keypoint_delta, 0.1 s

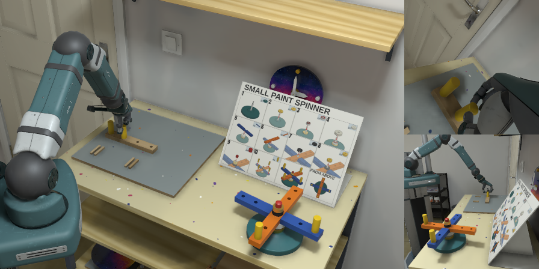R -262 1074 1550, 0 100 0, 21 0 98, 7, tips 18 31 106, 18 62 108, 6 44 69. Camera 1135, 1 57 82, 100 -2 0

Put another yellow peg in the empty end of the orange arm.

R501485499502499508499499494t500504498i501494498m500500497
